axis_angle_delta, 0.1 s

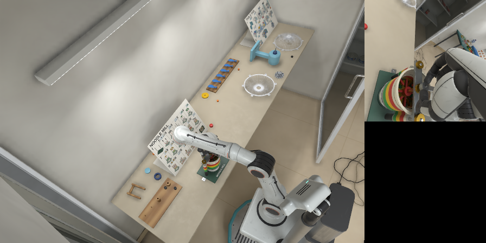R 482 -86 200, -21 11 -97, -50 -87 0, 8, tips 25 45 155, 25 85 156, 9 64 89, -15 61 79, -31 59 72. Base. Camera 74 533 1527, 41 -44 -80, -85 -50 -16

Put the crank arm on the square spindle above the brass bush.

position: 0.0 0.0 -0.3; rotation: -0.01 0.05 1.00 1.2; gripper: 0.0; thumb: 0.1 0.7 -0.3; index: 0.1 -0.7 -0.3; middle: 0.0 0.0 0.1; ring: 0.0 0.1 0.0; little: 0.1 -0.1 0.0
base: 0.0 0.0 0.0
